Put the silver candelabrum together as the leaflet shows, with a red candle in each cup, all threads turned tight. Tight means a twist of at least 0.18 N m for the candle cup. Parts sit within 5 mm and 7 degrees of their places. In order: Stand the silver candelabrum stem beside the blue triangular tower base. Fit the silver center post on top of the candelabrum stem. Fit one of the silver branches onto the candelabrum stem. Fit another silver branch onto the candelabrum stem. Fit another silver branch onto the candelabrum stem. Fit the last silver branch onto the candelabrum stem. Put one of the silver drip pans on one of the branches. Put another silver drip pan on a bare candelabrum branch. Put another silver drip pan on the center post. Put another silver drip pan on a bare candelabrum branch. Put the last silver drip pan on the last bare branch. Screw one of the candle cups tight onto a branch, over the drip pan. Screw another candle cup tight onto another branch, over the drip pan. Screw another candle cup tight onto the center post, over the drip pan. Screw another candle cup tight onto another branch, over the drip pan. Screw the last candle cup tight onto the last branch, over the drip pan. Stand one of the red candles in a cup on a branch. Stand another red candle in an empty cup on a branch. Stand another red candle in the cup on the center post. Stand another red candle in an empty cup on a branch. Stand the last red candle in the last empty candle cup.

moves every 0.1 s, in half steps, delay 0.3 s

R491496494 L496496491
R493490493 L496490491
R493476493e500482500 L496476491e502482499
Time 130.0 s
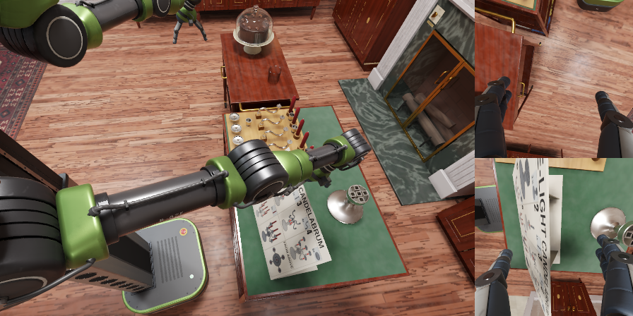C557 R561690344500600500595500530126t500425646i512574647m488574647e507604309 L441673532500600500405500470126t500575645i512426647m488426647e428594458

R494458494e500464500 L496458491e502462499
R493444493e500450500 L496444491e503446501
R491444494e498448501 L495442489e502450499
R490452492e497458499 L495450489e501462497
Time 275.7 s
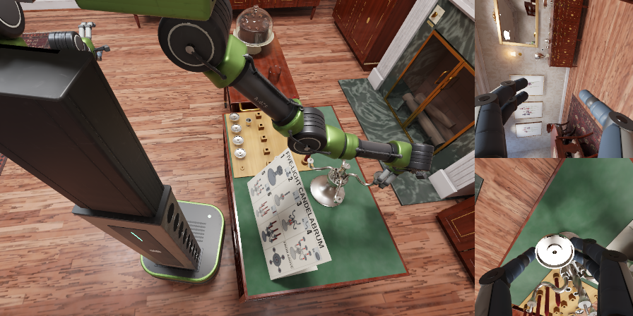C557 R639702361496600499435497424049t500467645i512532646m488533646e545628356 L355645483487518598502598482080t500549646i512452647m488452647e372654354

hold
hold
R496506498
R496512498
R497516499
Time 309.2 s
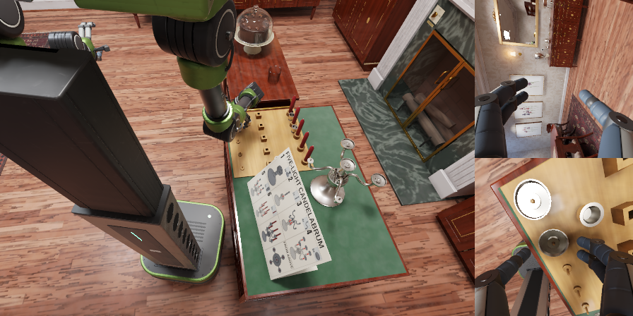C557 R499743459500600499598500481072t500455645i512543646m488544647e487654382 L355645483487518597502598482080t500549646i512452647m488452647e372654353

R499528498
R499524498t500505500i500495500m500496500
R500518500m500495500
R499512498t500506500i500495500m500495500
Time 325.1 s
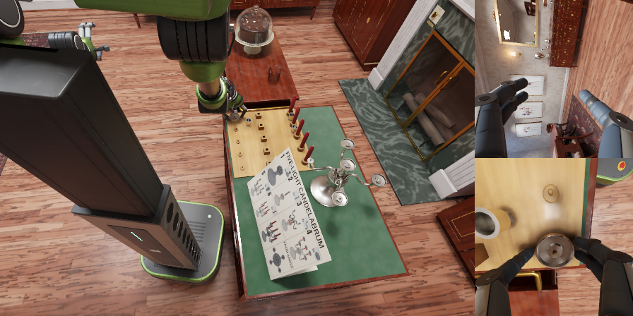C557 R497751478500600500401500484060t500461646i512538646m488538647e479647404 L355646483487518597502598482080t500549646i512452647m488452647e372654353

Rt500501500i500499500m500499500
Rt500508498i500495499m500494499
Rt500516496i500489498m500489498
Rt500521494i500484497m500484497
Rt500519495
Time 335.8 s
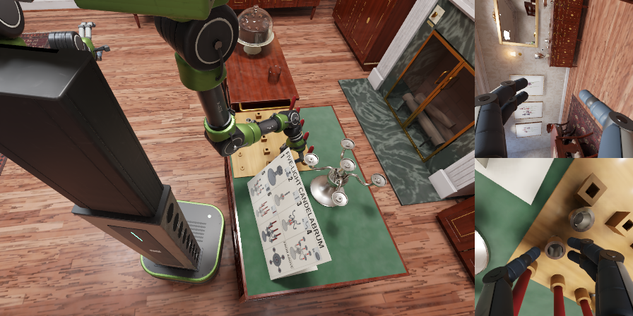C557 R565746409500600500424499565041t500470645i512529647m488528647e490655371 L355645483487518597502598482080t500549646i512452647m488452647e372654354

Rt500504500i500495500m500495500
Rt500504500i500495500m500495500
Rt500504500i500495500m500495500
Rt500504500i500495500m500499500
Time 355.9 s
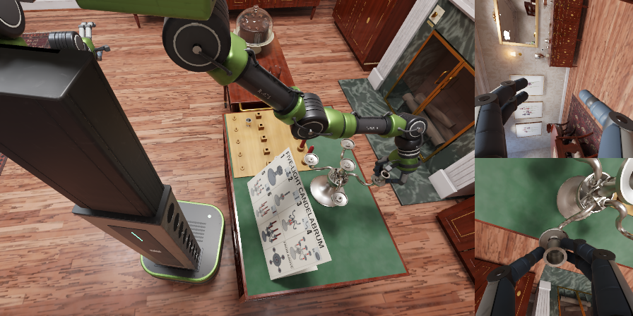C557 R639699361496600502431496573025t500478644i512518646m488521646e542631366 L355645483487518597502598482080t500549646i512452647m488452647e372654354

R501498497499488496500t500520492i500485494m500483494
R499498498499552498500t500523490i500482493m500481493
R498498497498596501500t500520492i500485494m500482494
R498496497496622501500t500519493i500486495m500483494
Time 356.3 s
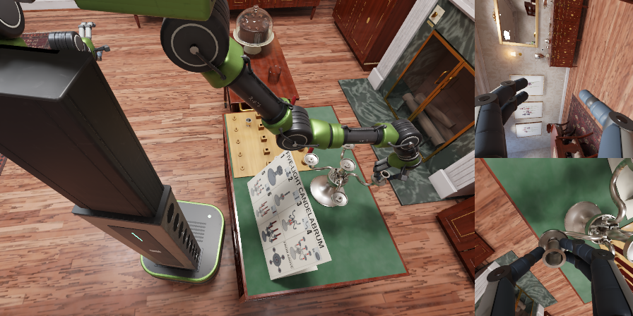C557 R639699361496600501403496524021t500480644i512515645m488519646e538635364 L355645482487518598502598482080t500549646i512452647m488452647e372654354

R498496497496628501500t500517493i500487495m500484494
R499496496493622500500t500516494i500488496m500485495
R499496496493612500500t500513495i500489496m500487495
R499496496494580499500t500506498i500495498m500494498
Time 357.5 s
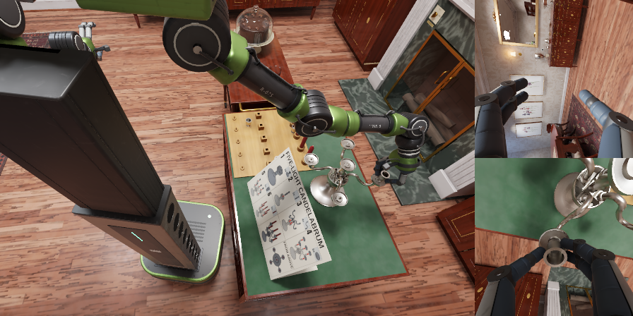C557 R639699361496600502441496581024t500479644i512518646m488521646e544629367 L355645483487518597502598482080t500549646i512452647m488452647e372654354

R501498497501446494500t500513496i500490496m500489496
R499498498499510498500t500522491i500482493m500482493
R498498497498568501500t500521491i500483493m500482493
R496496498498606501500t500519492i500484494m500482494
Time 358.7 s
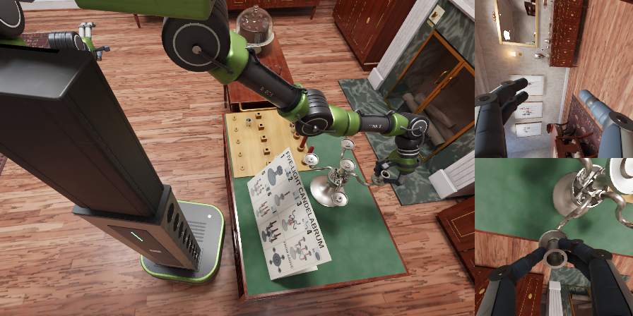C557 R639699361497600502471497596020t500481643i512515646m488519646e554618369 L355646483487518598502598482080t500549646i512452647m488452647e372654353

Rt500507498m500491497
Rt500506498
R499496496500496500500t500503499i500496499m500495499
R501496497502490499500t500501500i500499500m500499500
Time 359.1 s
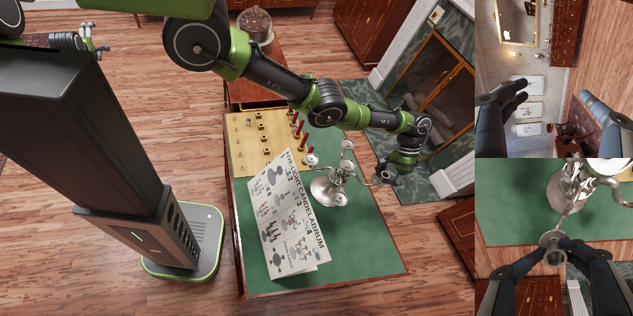C557 R639699361497600501482498598020t500481644i512516646m488520646e556615370 L355645483487518597502598482080t500549646i512452647m488452647e372654353

R501496497502466499500t500499500i500501500m500501500
R501496497503430498500t500499500i500501500m500501500
R499498498503398498500i500500499
R498498497503378498500
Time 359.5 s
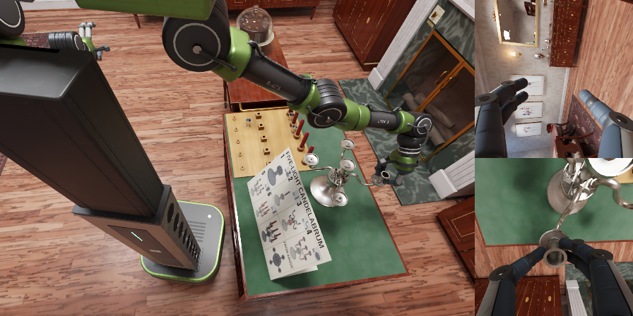C557 R639699361497600501476498597023t500480644i512518647m488521647e554618369 L355645483487518597502598482080t500549646i512452647m488452647e372654353

R496496498502370496500
R497496499502366496500
R499496498502388496500t500501500i500498499m500497499
R501496497502434496500t500510497i500492498m500490497
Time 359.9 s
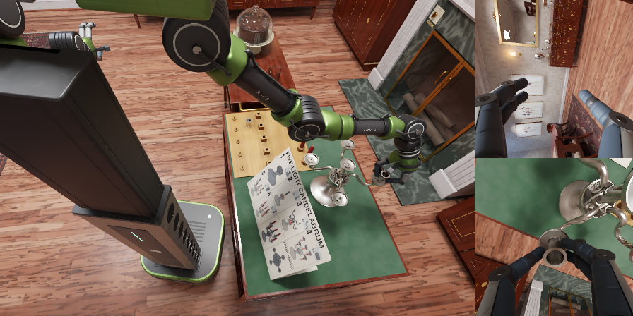C557 R639699361495600502424495564025t500479644i512519646m488521647e542631366 L355645483487518597502598482080t500549646i512452647m488452647e372654354

R501498497501496497500t500519493i500486495m500484494
R498498497499556498500t500521491i500484494m500483493
R498498497497600499500t500518493i500487495m500483494
R498498497496622501500t500515494i500489496m500485495
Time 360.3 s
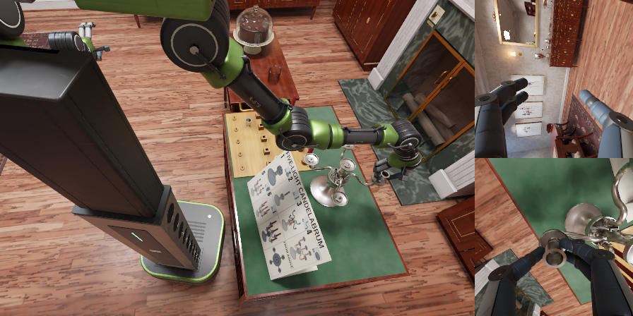C557 R639699361496600501403496525020t500481644i512515645m488519646e538635364 L355645483487518598502598482080t500549646i512452647m488452647e372654354

R498496497496628501500t500514495i500490497m500486496
R498496497493622500500t500513496i500491497m500487496
R499496496493612500500t500510497i500492498m500489497
R499496496493576500500t500504499i500496499m500495499
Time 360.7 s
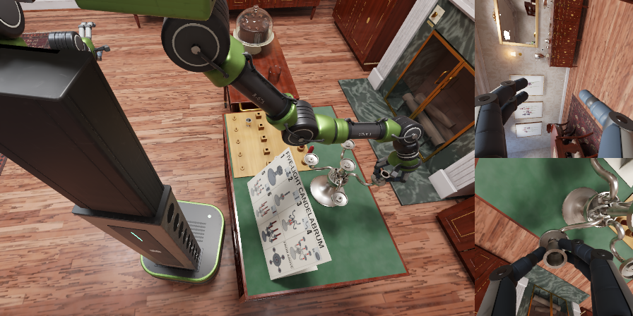C557 R639699361496600503435496576019t500481644i512515645m488519646e544629367 L355645483487518598502598482080t500549646i512452647m488452647e372654354

R498494494496534501500t500499500i500500499m500500499
R499496496500476500500t500498500i500501500m500501500
R501496497502426499500i500500499m500500499
R499496498503392498500
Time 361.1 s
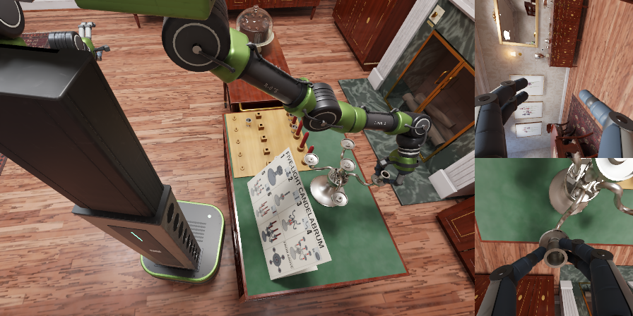C557 R639699361497600501477498597022t500481644i512517646m488521647e554618370 L355646483487518597502598482080t500549646i512452647m488452647e372654353

R496496498503374498500
R496496498503368498500i500497499
R498496497504368495500t500497501i500501501m500500501
R501496497501402494500t500504500i500498500m500496500
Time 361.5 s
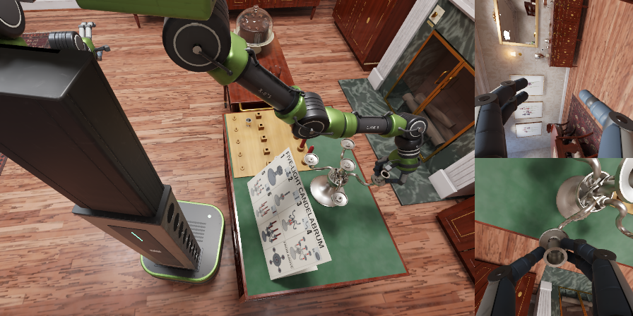C557 R639699361496600502433496574024t500479644i512518646m488521646e544629367 L355645483487518597502598482080t500549646i512452647m488452647e372654354

R501498497501450494500t500515495i500490497m500488496
R498498497499516498500t500525489i500482493m500481493
R498498497498572501500t500521491i500484494
R496498498497610502500t500518493i500487495m500484494
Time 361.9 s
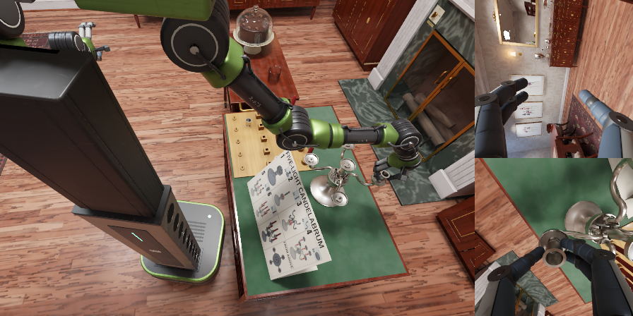C557 R639699361497600501403497524021t500480644i512517646m488520646e538635364 L355645483487518598502598482080t500549646i512452647m488452647e372654354

R498498497496626501500t500515494i500489496m500485495
R498496497494626499500t500514495i500490497m500486496
R499496496493618500500t500513496i500491497m500487496
R499496496493602500500t500509497i500493498m500491497
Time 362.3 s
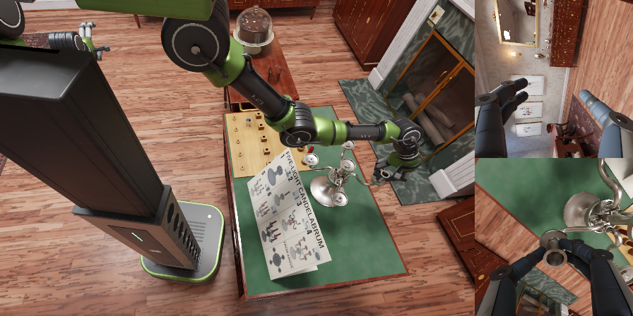C557 R639699361496600502426495567019t500481644i512515645m488519646e543631366 L355645483487518598502598482080t500549646i512452647m488452647e372654354

Rt500503499i500498499m500497499
R498494494497518499500t500499500i500500499m500501500
R499496496500460500500t500498500i500500499
R499496498502416499500t500499500
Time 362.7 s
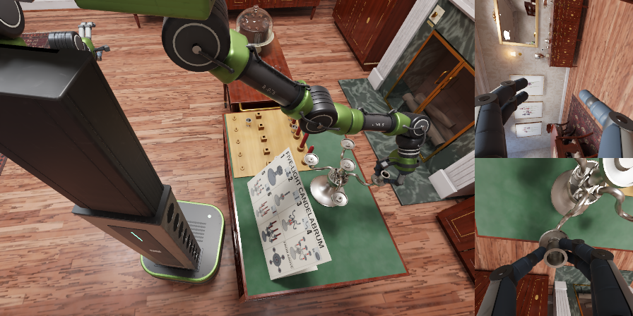C557 R639699361497600502474498597021t500481644i512517646m488520646e554618369 L355646483487518598502598482080t500549646i512452647m488452647e372654353

R497496499503386498500
R496496498503372498500
R496496498505368497500i500497500
R499496498504374495500t500497501i500502501
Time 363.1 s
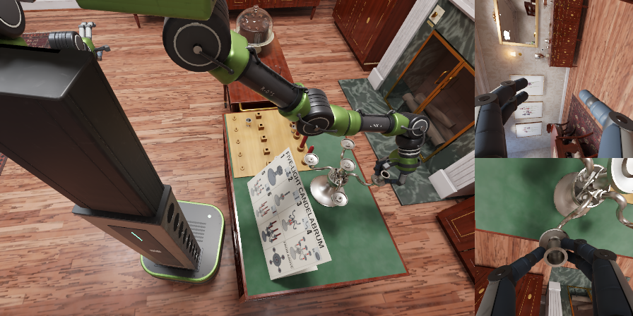C557 R639699361496600502443496582024t500479644i512519646m488521646e546627368 L355645483487518597502598482080t500549646i512452647m488452647e372654354

R501496497501416494500t500507498i500496499m500493498
R501498497499468496500t500518494i500488496m500485495
R498498497499534498500t500521491i500485494m500483494
R498498497498584501500t500514495i500490497m500487496
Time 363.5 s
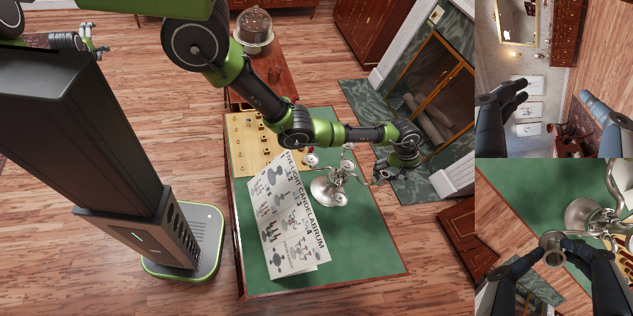C557 R639699361496600501404496527024t500478644i512518646m488520646e538635364 L355645483487518598502598482080t500549646i512452647m488452647e372654354

R496498498497616502500t500512496i500492497
R498498497496628501500t500513496i500491497
R498498497493624500500t500514495i500490497m500486496
R499496496493616500500m500485495
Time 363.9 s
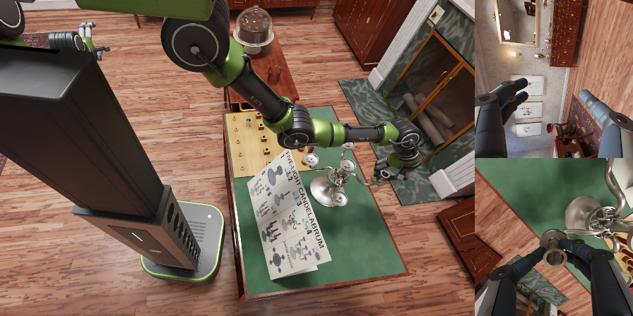C557 R639699361496600502418495557020t500481644i512516645m488519646e541632366 L355645483487518598502598482080t500549646i512452647m488452647e372654354

R497496495493592500500t500508497i500494498m500492497
R498496494496552501500t500501500i500499500m500499500
R499496496497500499500t500498500i500501500m500501500
R501496497502444499500
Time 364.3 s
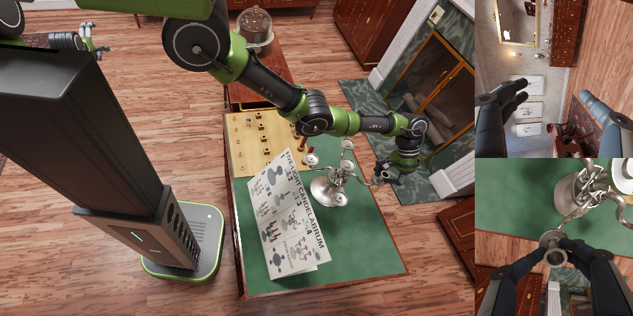C557 R639699361497600502469497595020t500481644i512516646m488520646e552620369 L355645483487518598502598482080t500549646i512452647m488452647e372654354

R499496498503404498500
R496496498503380498500
R496496498503370498500i500498499
R496498498502366496500i500498499
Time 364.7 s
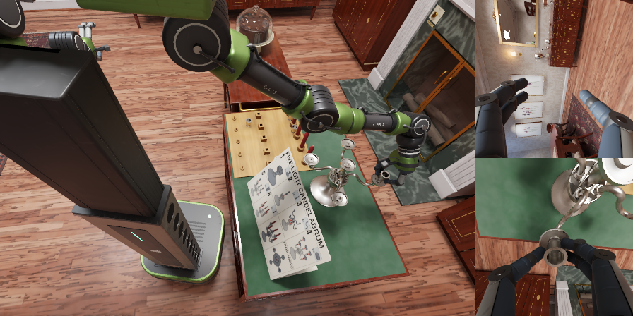C557 R639699361496600502453497588025t500479644i512519646m488521646e549625368 L355645483487518597502598482080t500549646i512452647m488452647e372654354

R499498498502384496500t500500501i500499500m500498500
R501498497501430494500t500511497i500492498m500490497
R499496498501488497500t500521492i500485495m500483494
R498498497499550498500t500518492
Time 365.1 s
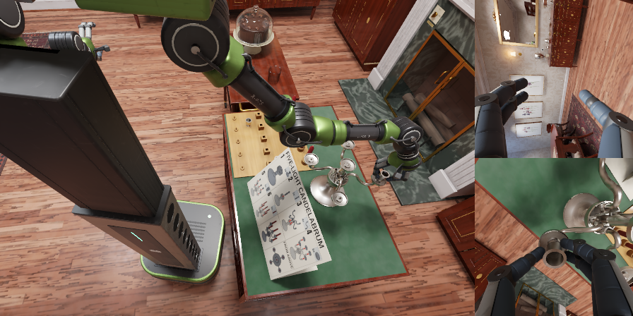C557 R639699361496600501406496535025t500478644i512518645m488521646e539634364 L355645483487518598502598482080t500549646i512452647m488452647e372654354

R496498498498596501500t500511496i500492497m500489496
R498498497496622501500t500510497i500493498
R498496497496628501500t500510496
R499496496493622500500t500512496i500492497
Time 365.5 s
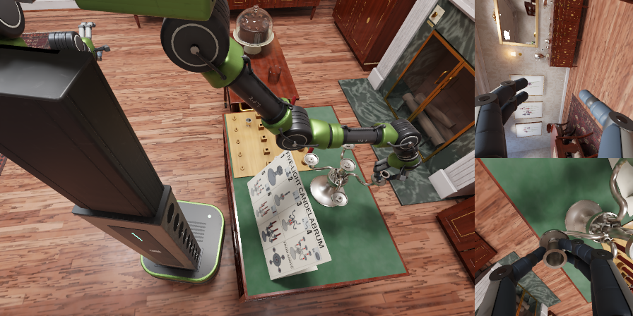C557 R639699361496600502411496546020t500481644i512515645m488519646e539634365 L355645483487518598502598482080t500549646i512452647m488452647e372654354

R499496496493614500500i500491497m500488496
R499494496493580500500t500505499i500496499m500494499
R498494494496538501500t500499500i500501500m500500501
R499494496500482500500t500498500m500501500
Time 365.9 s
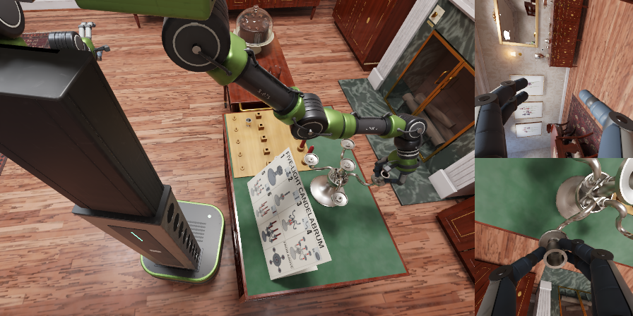C557 R639699361497600502461497592020t500481644i512515645m488520646e550623369 L355645483487518598502598482080t500549646i512452647m488452647e372654354

R501496497502434499500
R499496498503400498500
R498496497503380498500
R496496498503370498500
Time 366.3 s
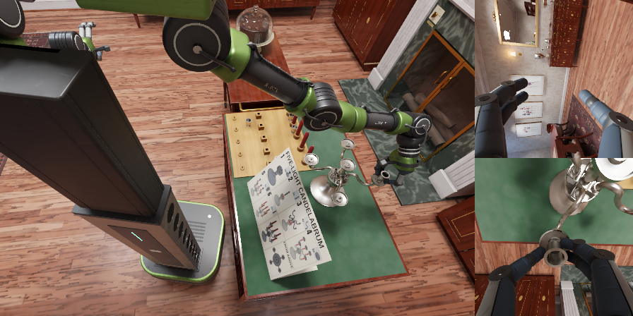C557 R639699361496600502463497593024t500479644i512518646m488521647e551622369 L355645483487518597502598482080t500549646i512452647m488452647e372654354

R496498498502366496500
R499498498502392496500t500502500m500497499
R501498497501440494500t500512496i500491497m500489496
R499498498501502497500t500522491i500484494m500481493
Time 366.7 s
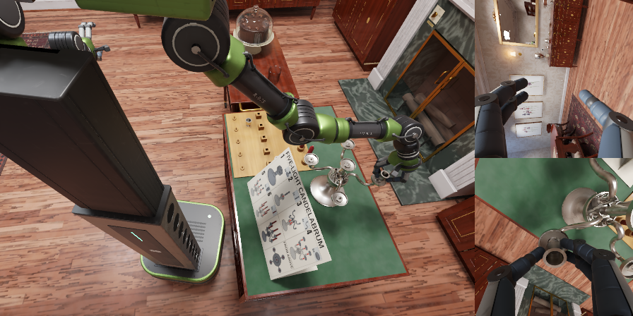C557 R639699361495600501412495547024t500478644i512517646m488521646e540633365 L355645483487518597502598482080t500549646i512452647m488452647e372654354

R498496497499562498500t500523490i500483493m500480493
R498496497498604501500t500521491i500485494
R498496497496624501500t500519492i500487495m500482494
R498496497493628500500t500517494i500489496m500484495
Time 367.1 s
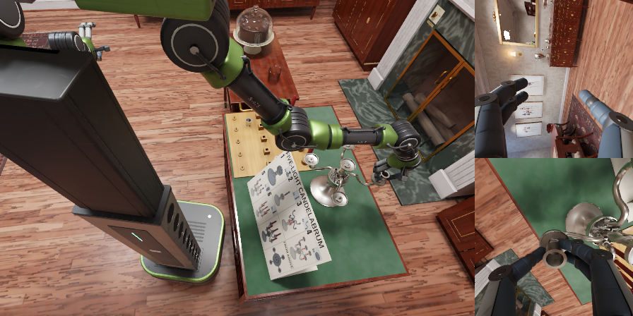C557 R639699361496600501406496535019t500481643i512514645m488519646e538635364 L355645483487518598502598482080t500549646i512452647m488452647e372654354

R499496496493622500500t500515495i500490497m500485495
R499496496493610500500t500513496i500491497m500486495
R499494496496578501500t500511496i500491497m500487496
R498494494496544501500t500510497i500492497m500488496
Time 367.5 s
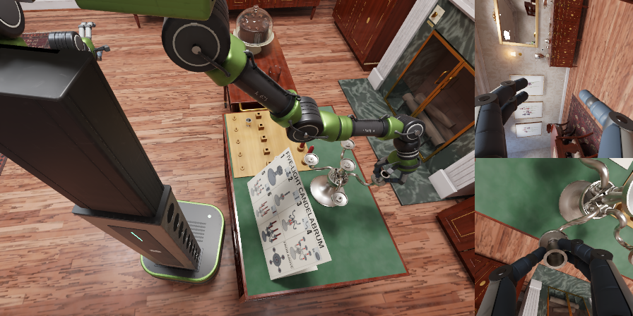C557 R639699361496600502450496586019t500481644i512515645m488520646e547626368 L355645483487518598502598482080t500549646i512452647m488452647e372654354

Rt500508497i500493497m500489496
Rt500507498i500493498
Ri500494498m500490497
hold
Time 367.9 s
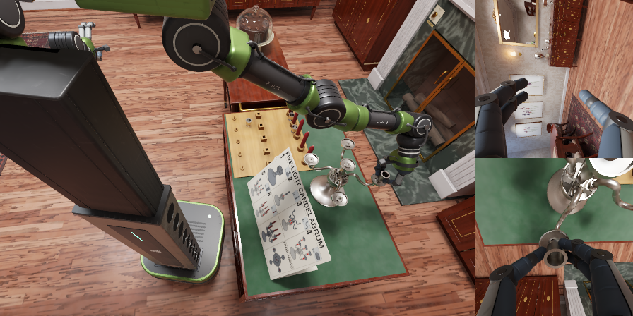C557 R639699361497600501481498598020t500481644i512515646m488520646e556616370 L355646483487518597502598482080t500549646i512452647m488452647e372654353

R499494496499498498500t500504499i500496499m500494499
R501496497499492498500t500501500i500499500m500499500
R501496497502472499500t500499500i500501500m500501500
R501496497502436499500t500499500i500501500
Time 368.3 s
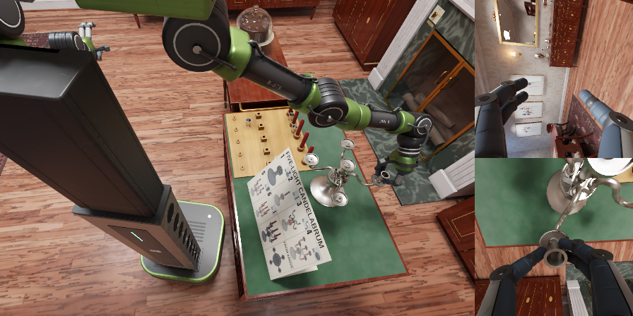C557 R639699361496600501482498598021t500481644i512516646m488521647e556615370 L355645483487518597502598482080t500549646i512452647m488452647e372654353

R501496497503404498500m500500499
R499496498503384498500i500499499
R496496498503374498500
R496498498503368498500i500498499
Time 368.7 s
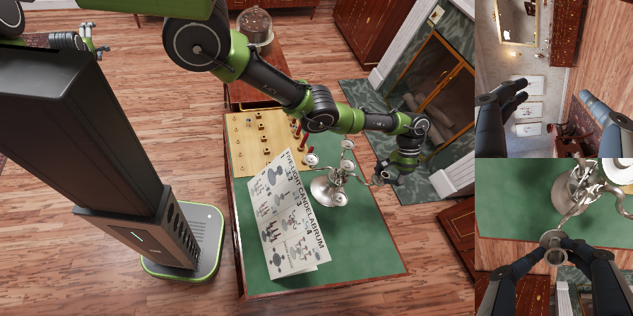C557 R639699361496600501454497589024t500479644i512519647m488522647e549624368 L355645483487518597502598482080t500549646i512452647m488452647e372654354

R499498498504380495500t500499501i500499500
Rt500508497i500494498m500493498
R501496497499482496500t500518493i500487495m500486495
R498498497499546498500t500522490i500483493m500483494
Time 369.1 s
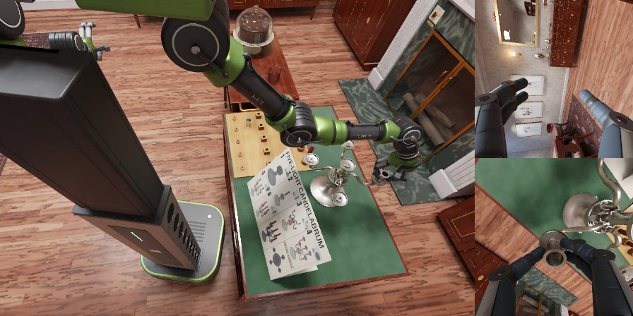C557 R639699361495600501407495536025t500478645i512518646m488522646e539634364 L355645483487518598502598482080t500549646i512452647m488452647e372654354

R496496498498592501500t500519492i500486495
R498496497496620501500t500518493i500488496m500484495
R498496497494628502500t500516494
R499496496493624500500i500489496m500485495
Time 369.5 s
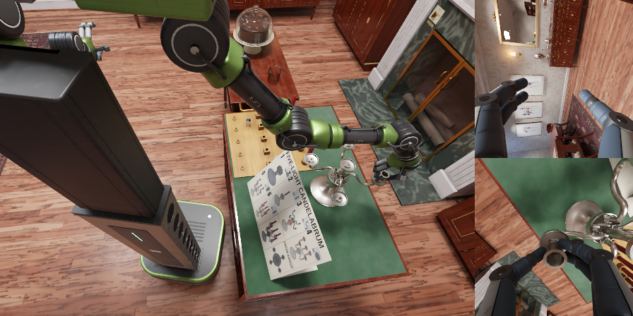C557 R639699361496600502411496545019t500482643i512514645m488520645e539634365 L355645483487518598502598482080t500549646i512452647m488452647e372654354

R499496496493614500500t500514495i500490497m500486496
R499494496494584499500t500507498i500495498m500493498
R499494496494542499500t500499500i500499500m500499500
R499494496497488499500t500499500i500501500m500501500
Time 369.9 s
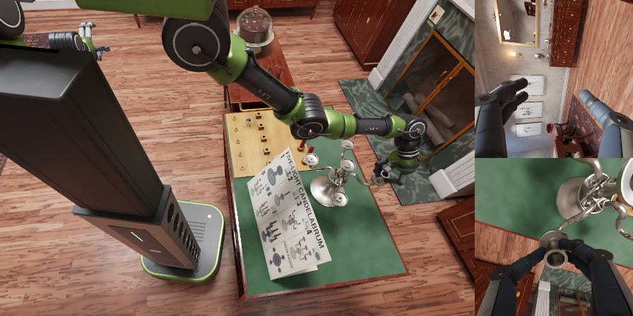C557 R639699361496600502460496591019t500482643i512515645m488520646e550623369 L355645483487518598502598482080t500549646i512452647m488452647e372654354

R501494497502438499500
R499496498503402498500i500499499
R498496497503382498500
R496496498503372498500i500497499
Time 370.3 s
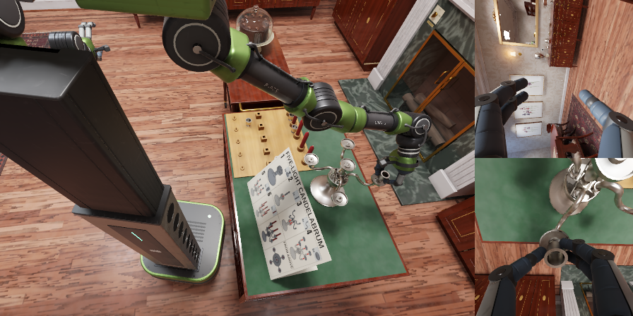C557 R639699361497600501465497593023t500480644i512518646m488522646e551622369 L355645483487518597502598482080t500549646i512452647m488452647e372654354

R497496499502368496500i500497499
R499496498502388496500t500501500i500499500m500497499
R501498497501434494500t500511497i500493498m500490497
R499498498501494497500t500518493i500488496m500485495
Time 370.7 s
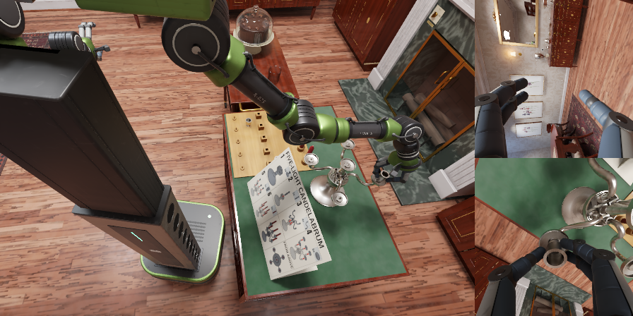C557 R639699361495600502413495549023t500479644i512516645m488522646e540633365 L355645483487518598502598482080t500549646i512452647m488452647e372654354

R497498499499556498500t500512496i500492498m500489497
R497498499498600501500t500510497i500495499
R499498498496624501500m500488497
R499498498494628502500t500511496i500494498
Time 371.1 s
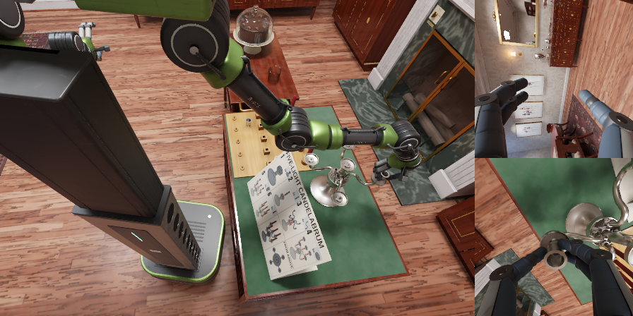C557 R639699361497600501406496533018t500482644i512513645m488521646e538635364 L355645482487518598502598482080t500549646i512452647m488452647e372654354

R499498496493622500500t500512496m500487496
R501496497493612500500t500510497i500494498m500489497
R502496496494578499500t500504499i500498499m500495499
R502494496494534499500t500499500i500501500m500501500
